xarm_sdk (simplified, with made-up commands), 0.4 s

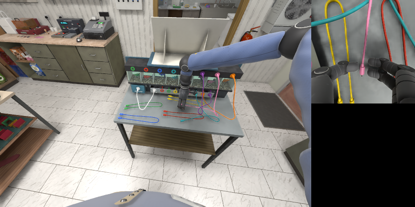R 791 -127 11, -1 -9 -100, -96 27 -1, 21, tips 0 -22 158, 15 21 160, -15 22 159. Base. Camera 137 6 707, 68 9 -73, 13 -99 0
arm.set_servo_cartesian([791.3, -127.4, 10.8, -179.3, -5.1, -105.9])
arm.set_gripper_position(118)
arm.move_thumb(0.0, -22.4, 158.4)
arm.move_index(15.2, 20.9, 159.7)
arm.move_middle(-15.2, 21.6, 159.4)
base.move(0.0, 0.0, 0.0)

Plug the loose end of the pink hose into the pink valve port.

arm.set_servo_cartesian([790.9, -126.5, 10.5, -179.3, -5.1, -105.9])
arm.set_gripper_position(105)
arm.move_thumb(0.0, -20.4, 158.4)
arm.move_index(15.2, 18.9, 159.7)
arm.move_middle(-15.2, 19.6, 159.4)
base.move(0.0, -0.1, 0.0)
